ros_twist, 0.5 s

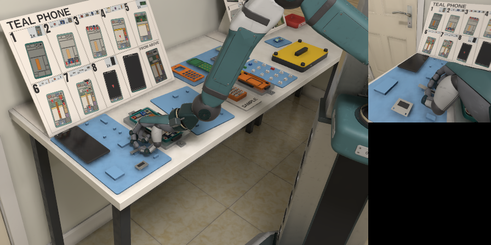R 177 -594 810, 47 -30 -83, -44 -89 7, 0, tips 18 35 106, 19 55 108, 7 43 70. Base. Camera 942 -253 1507, -79 -22 -58, -31 95 7

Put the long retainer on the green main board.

twist: {linear: {x: 0.000, y: 0.000, z: 0.075}, angular: {x: 0.00, y: 0.00, z: 0.00}}
gripper: {position: 0.000}
thumb: {thumb_x: -0.002, thumb_y: 0.001, thumb_z: -0.001}
index: {index_x: 0.000, index_y: 0.000, index_z: 0.000}
middle: {middle_x: 0.000, middle_y: 0.001, middle_z: -0.005}
cmd_vel: {linear: {x: 0.000, y: 0.000}, angular: {z: 0.000}}
